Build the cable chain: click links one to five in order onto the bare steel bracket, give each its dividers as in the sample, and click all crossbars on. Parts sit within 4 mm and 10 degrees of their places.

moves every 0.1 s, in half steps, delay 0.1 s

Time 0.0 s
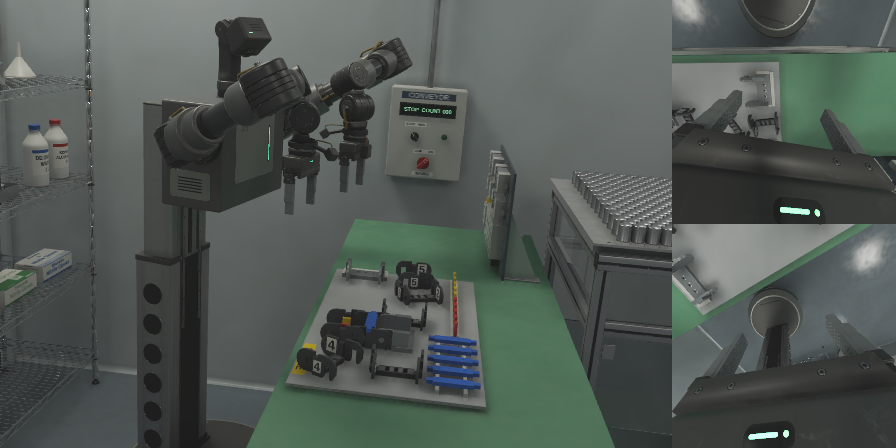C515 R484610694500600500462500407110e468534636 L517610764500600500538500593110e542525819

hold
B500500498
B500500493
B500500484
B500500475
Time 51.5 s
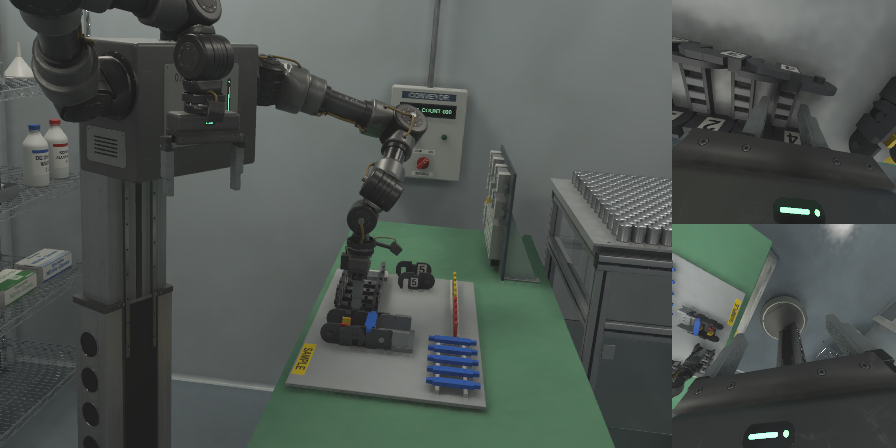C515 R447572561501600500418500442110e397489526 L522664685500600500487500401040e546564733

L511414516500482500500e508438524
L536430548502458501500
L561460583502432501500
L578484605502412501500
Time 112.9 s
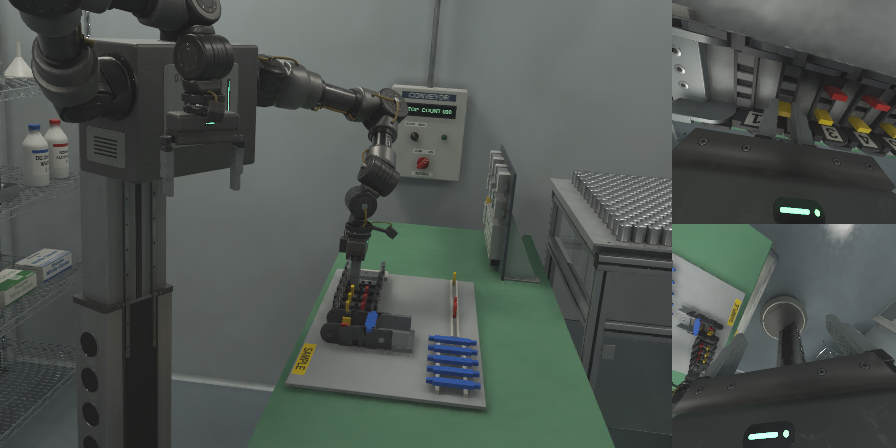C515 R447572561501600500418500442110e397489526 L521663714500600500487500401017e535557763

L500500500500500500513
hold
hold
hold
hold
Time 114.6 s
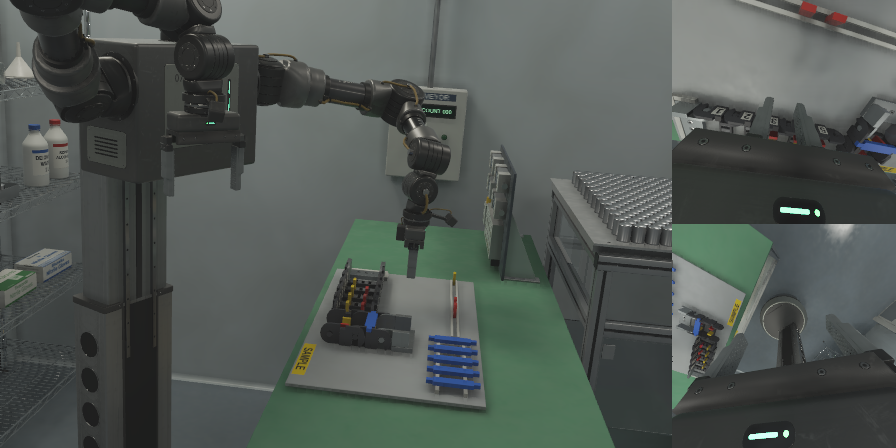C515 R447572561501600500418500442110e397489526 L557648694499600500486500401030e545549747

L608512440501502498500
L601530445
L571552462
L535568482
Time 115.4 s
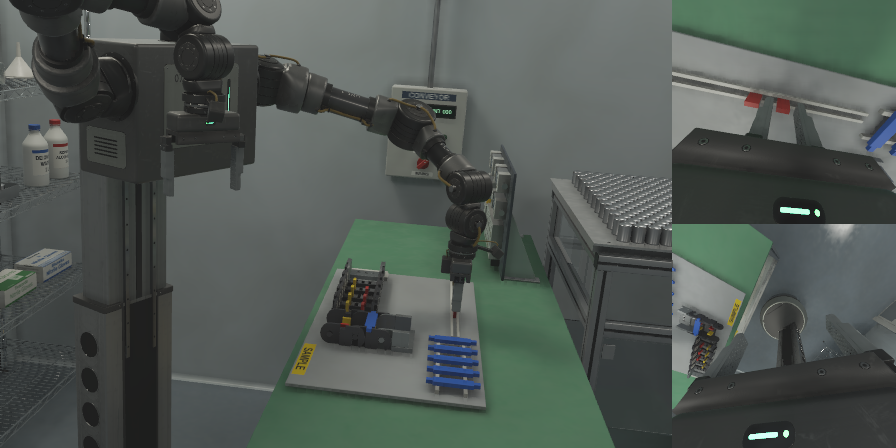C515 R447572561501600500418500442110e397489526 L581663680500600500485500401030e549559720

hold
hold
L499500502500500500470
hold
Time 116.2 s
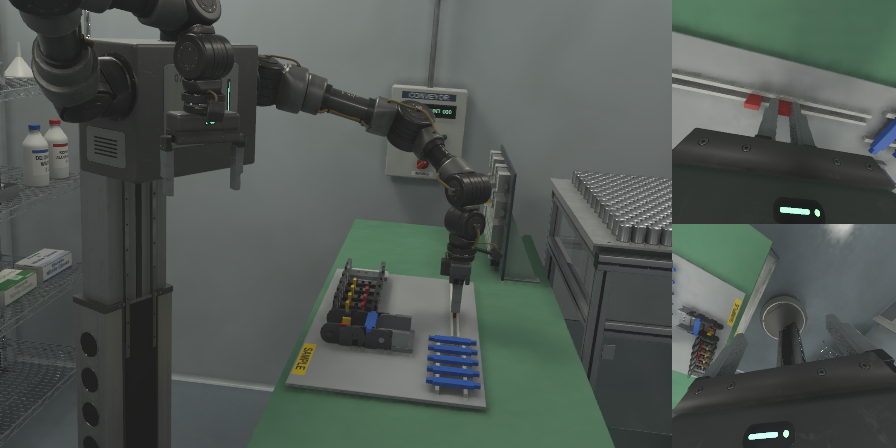C515 R447572561501600500418500442110e397489526 L581663681500600500485500401017e549560720

L498464499
L500436500
L499416502
L473418516
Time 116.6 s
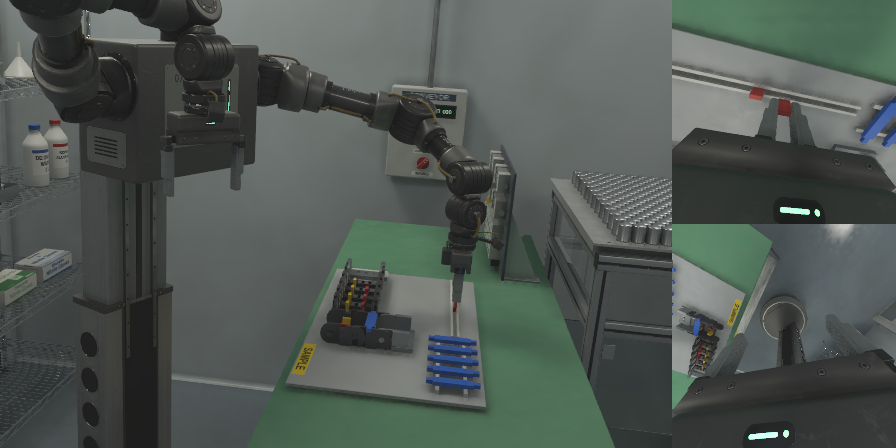C515 R447572561500600500418500442110e397489526 L581654680500600500485500401017e549556722

L439432537e493454576
L413458556e482466597
L396482567499498502500
L390498570
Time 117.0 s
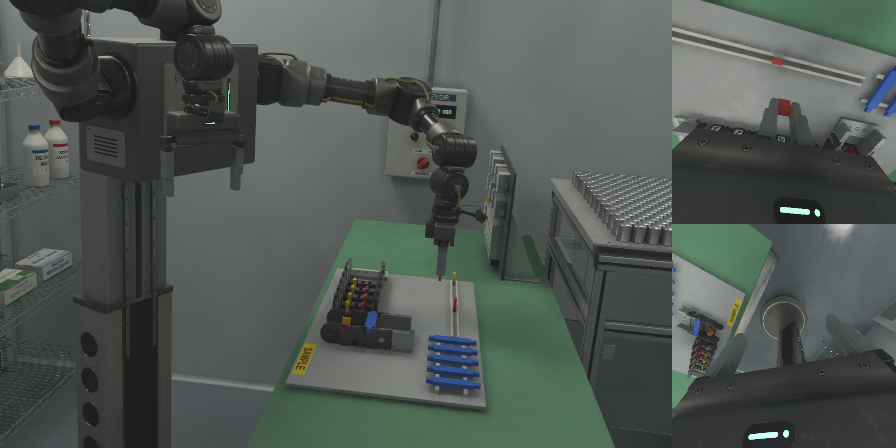C515 R447572561500600500418500442110e397489526 L568642689501600500485500401017e548546736

L388500569
L389502568
L389504568
L400518562
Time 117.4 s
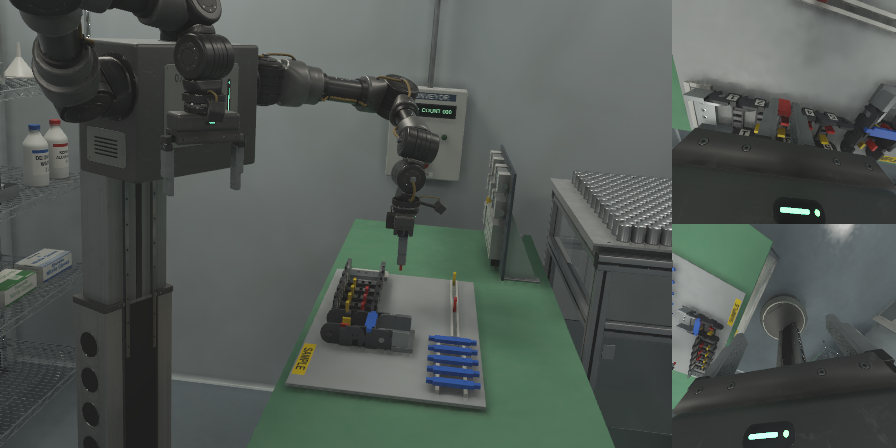C515 R447572561501600500418500442110e397489526 L546642703501600500486500401017e541547755

L407538558502498501500
L441558538e485520521
L474570519e497526498
L496564502e503528488
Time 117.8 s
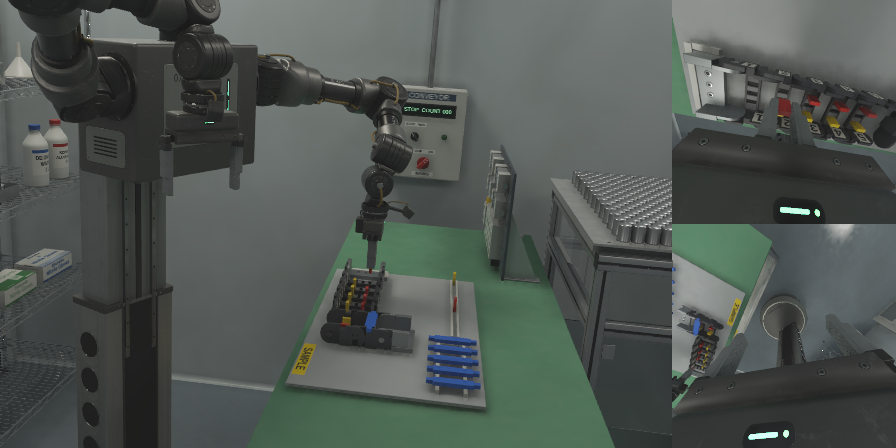C515 R447572561501600500418500442110e397489526 L530651713500600501487501401017e535550765

L501546498e504520490
L499526497
hold
hold
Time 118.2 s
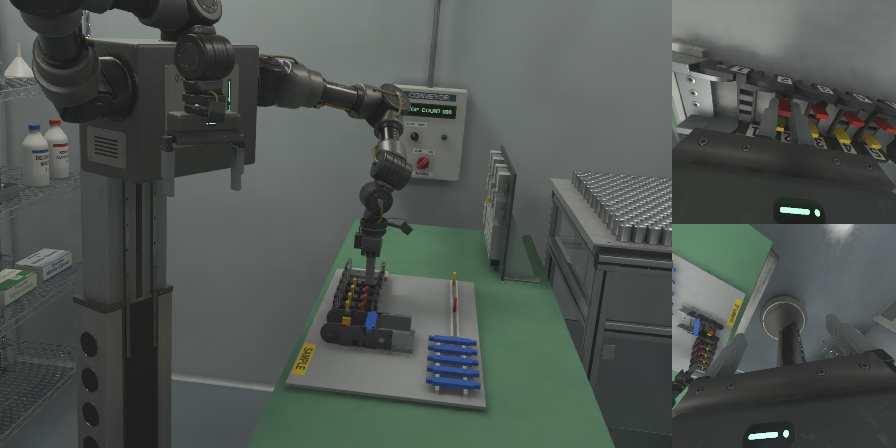C515 R448572561500600500418500442110e397489526 L530660713500600501487501401017e536554762

hold
hold
hold
L500502500
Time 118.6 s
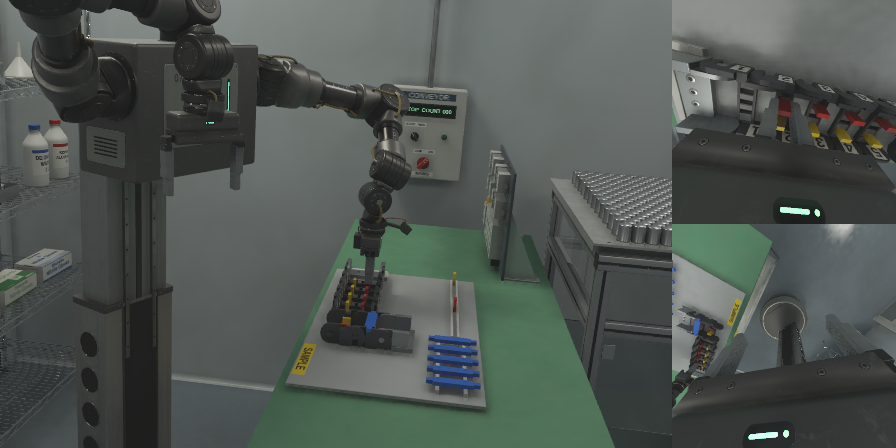C515 R447572561501600500418500442110e397489526 L530660713500600500487500401017e536554762

L500504500
L500508500
L500510500
L500512500
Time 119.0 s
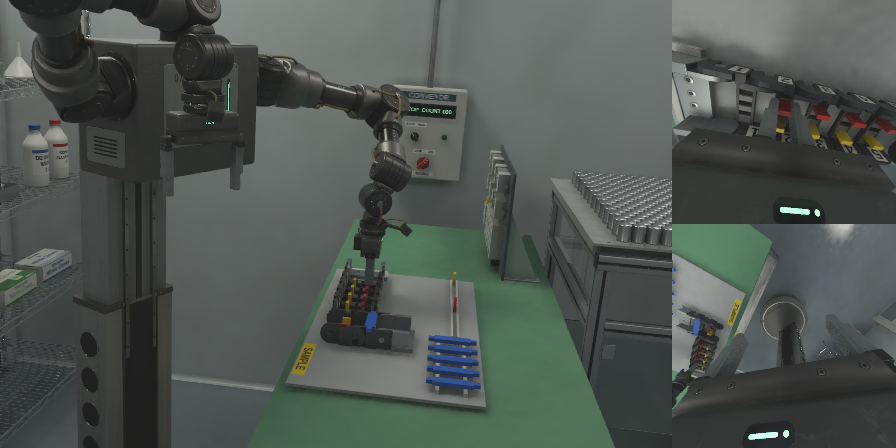C515 R447572561501600500418500442110e397489526 L530661713500600500487500401017e536555762

L500512500
L500510500
L500506500
hold
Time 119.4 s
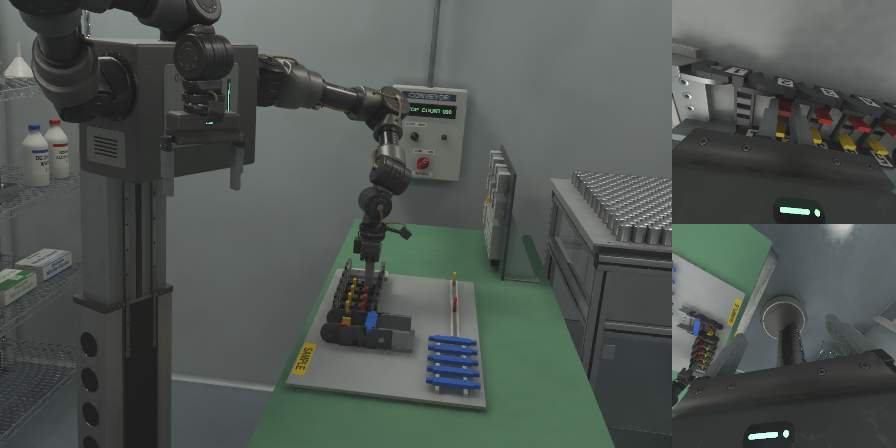C515 R447572561501600500418500442110e397489526 L530663713500600500487501401017e536556761

hold
hold
L500500500
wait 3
L500500500500500500513
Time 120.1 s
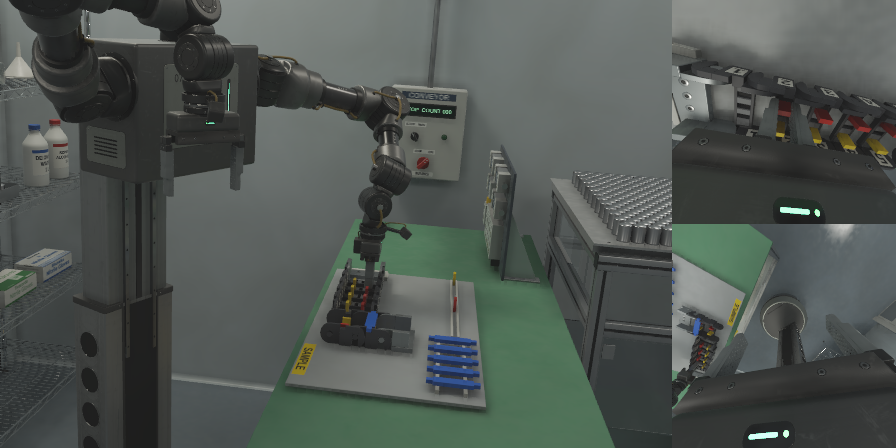C515 R447572561501600500418500442110e397489526 L530663713500600500487500401017e536556762

hold
hold
hold
L500498500
L500482500
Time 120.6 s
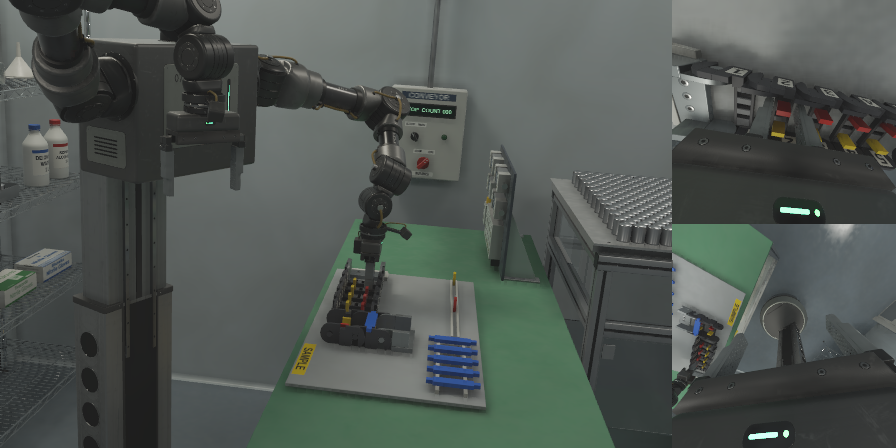C515 R447572561501600500418500442110e397489526 L530663713500600500487500401030e536556762

L500462500
L510440504
L524430510
L558442527
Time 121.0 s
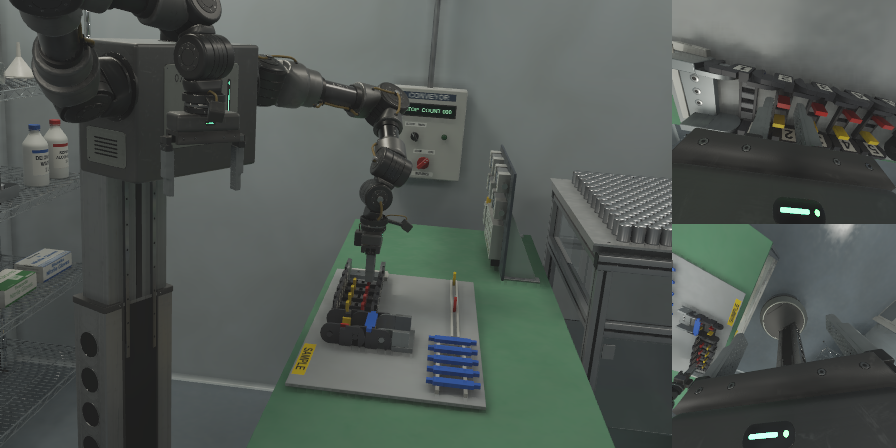C515 R447572561501600500418500442110e397489526 L531656713500600500487500401030e536552764

L590466545
L611488553
L615498553500502500500
L615500553
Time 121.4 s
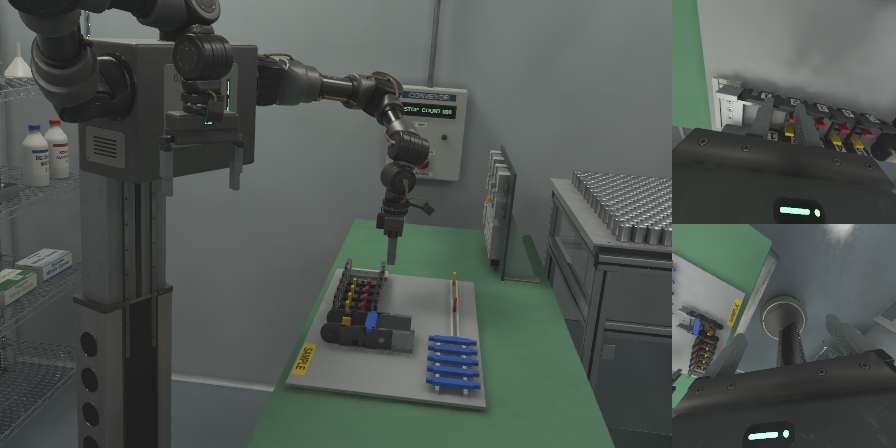C515 R447572561501600500418500442110e397489526 L547648720500600500487500401030e532547770

L615500553e511492486
L615498553
L614500552
L606518550
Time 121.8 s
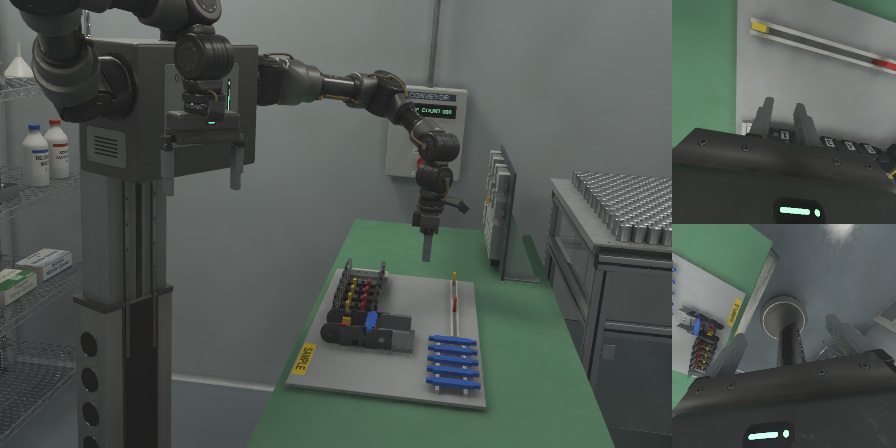C515 R447572561501600500418500442110e397489526 L571648731500600500486500401030e534545767

L593538544501502498500
L560556528
L525566513
L503560502
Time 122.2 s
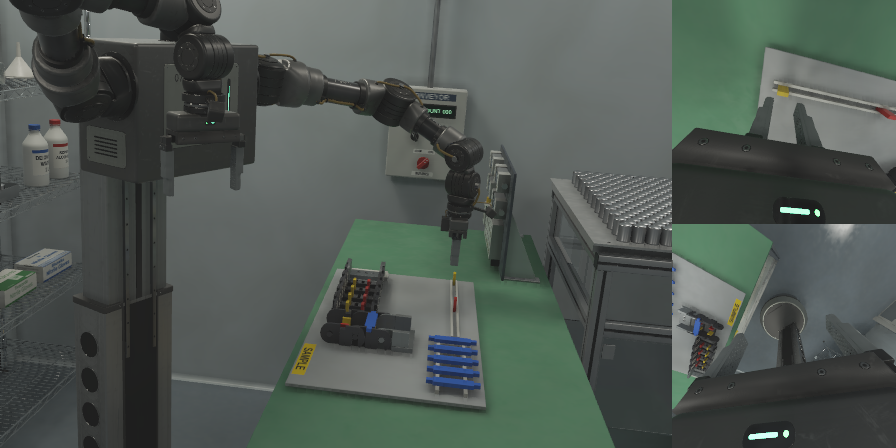C515 R448572561501600500418500442110e397489526 L589654740499600500485500401030e540551756

L497544498
L497522498
hold
hold
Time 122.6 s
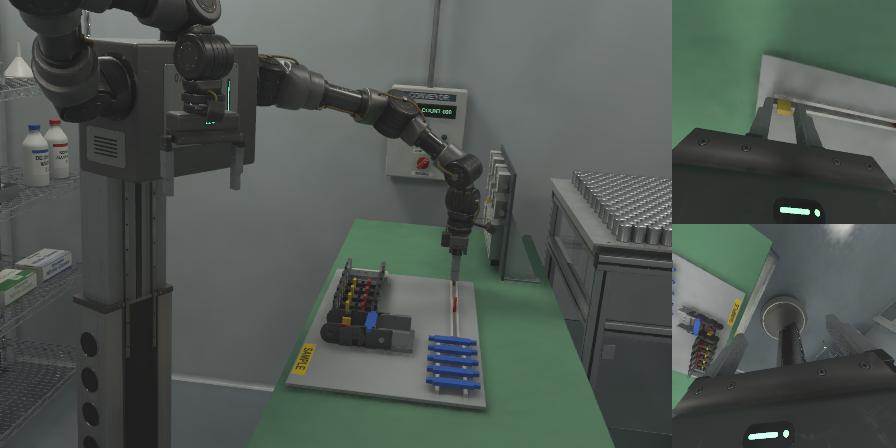C515 R447572561501600500418500442110e397489526 L589663740500600500485500401030e541557752

L500500500500500500470
hold
L500500500
hold
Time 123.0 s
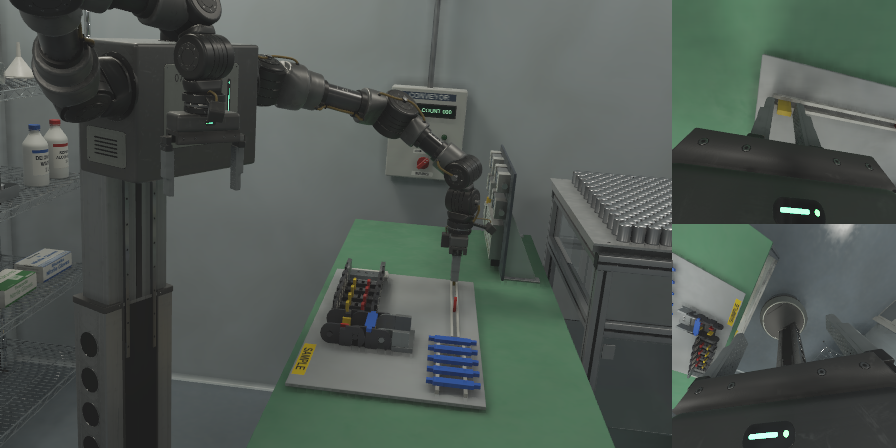C515 R447572561501600500418500442110e397489526 L589664740500600500485500401020e541557752

L500498500
L500482500
L500460500
L500436500
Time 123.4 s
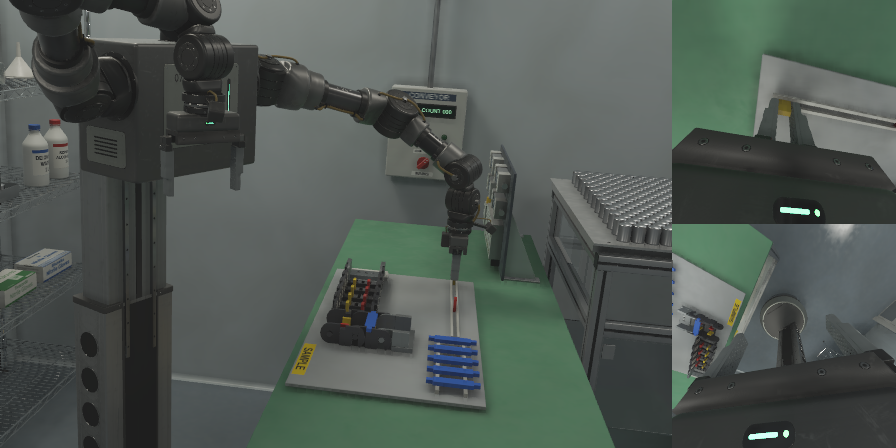C515 R447572561501600500418500442110e397489526 L589662740500600500485500401017e541556752

L496420500
L465420495
L432434488
L403460482499498502500
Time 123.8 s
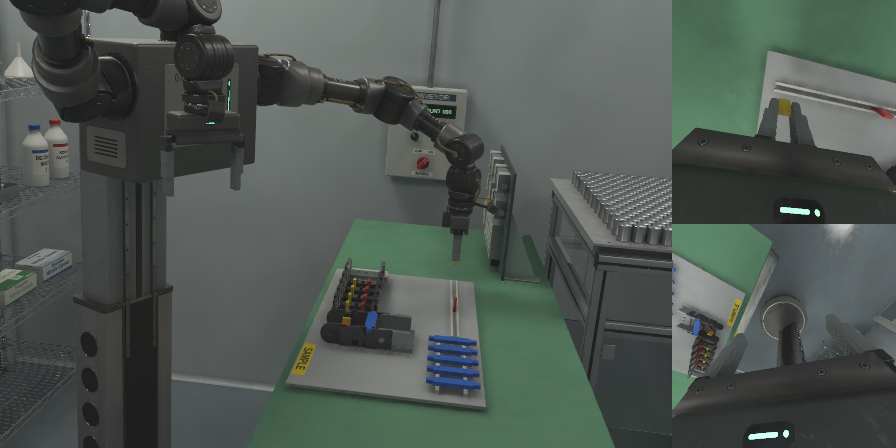C515 R447572561500600500418500442110e397489526 L587648739501600500485500401017e538547761

L383482479
L376498476
L377502477
L376502476
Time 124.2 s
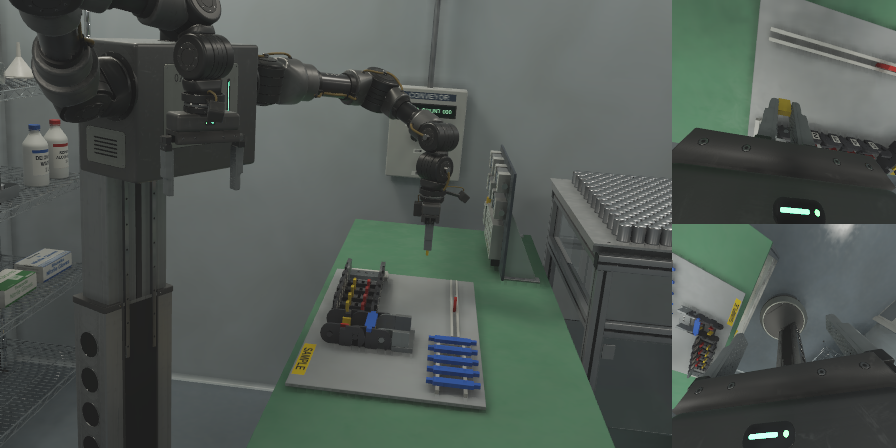C515 R447572561501600500418500442110e397489526 L566642736501600500486500401017e529544774

L376500476
L374502475
L376506476499498502500
L392526480
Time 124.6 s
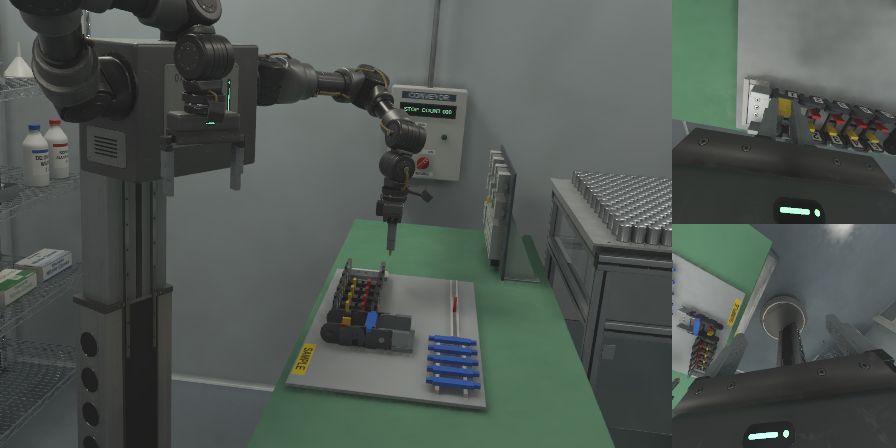C515 R447572561500600500418500442110e397489526 L541642731501600500486500401017e523543781

L414548484
L448564489e523520474
L480568494e523520474
L500556500e514520481
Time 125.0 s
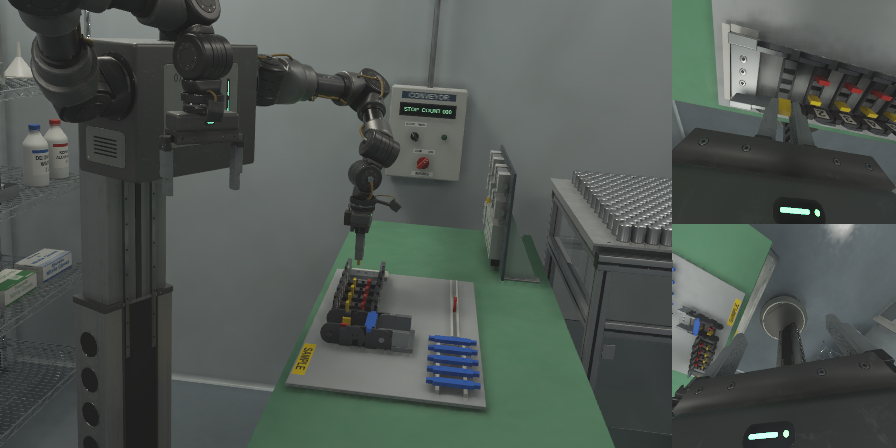C515 R447572561501600500418500442110e397489526 L523651728500600500487500401017e525546779

L499542502
L500520500
hold
hold
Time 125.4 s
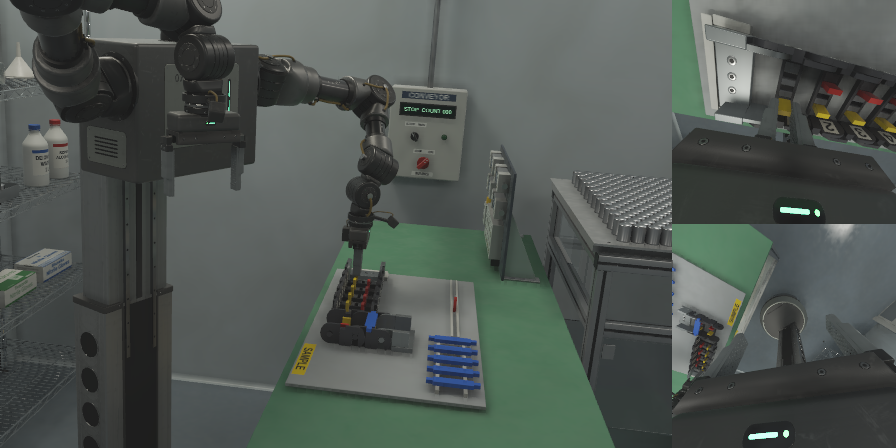C515 R447572561501600500418500442110e397489526 L523660728500600500487500401017e527550776

hold
hold
hold
L500502500
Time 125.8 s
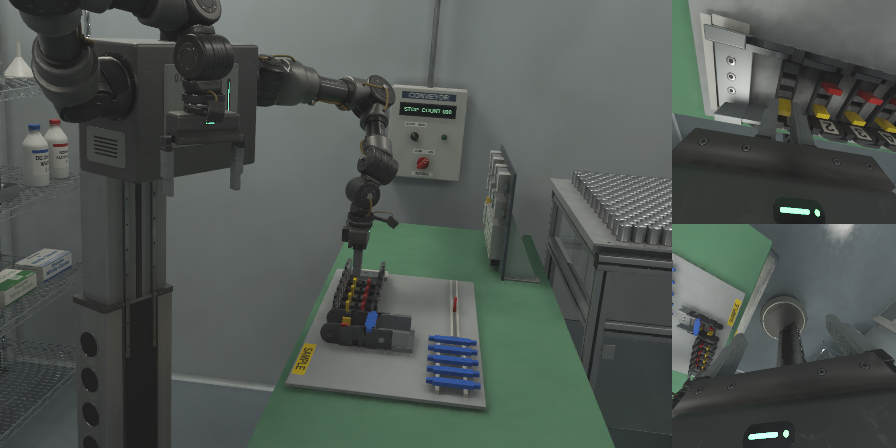C515 R447572561501600500418500442110e397489526 L523660728500600500487500401017e527550776

L500506500
L500510500
L500510500
L500512500
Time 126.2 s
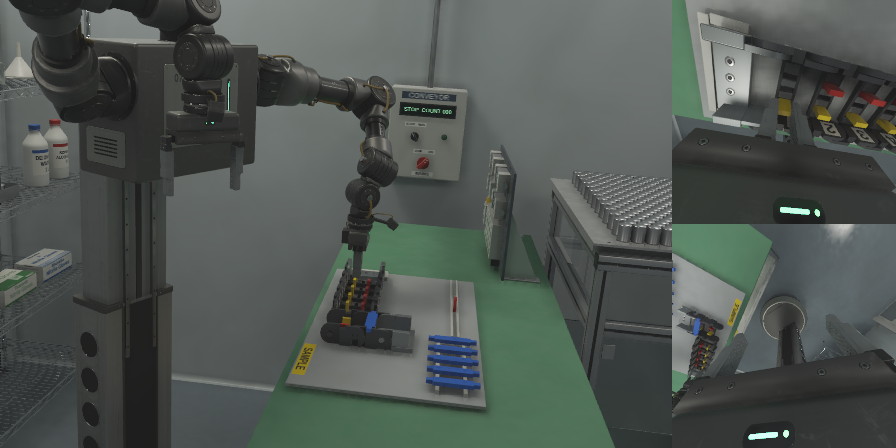C515 R447572561501600500418500442110e397489526 L523661728500600500487500401017e527550775

L500512500
hold
hold
L500504500500500500513
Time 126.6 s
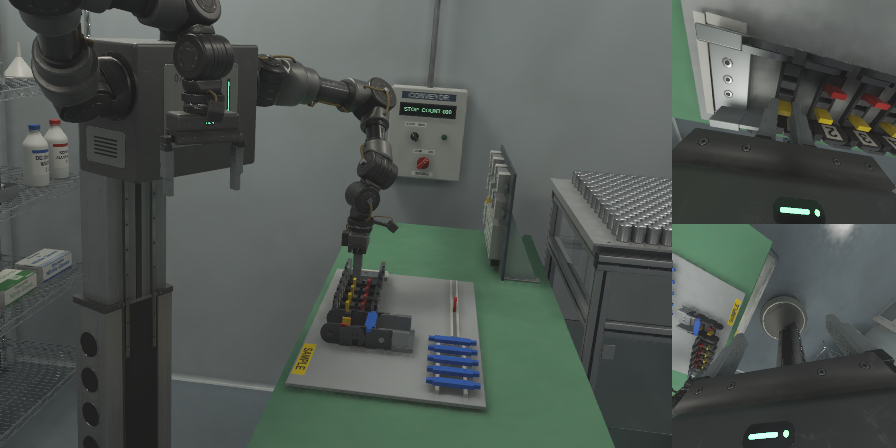C515 R447572561501600500418500442110e397489526 L523663728500600500487500401017e528551774

hold
hold
hold
L498490499
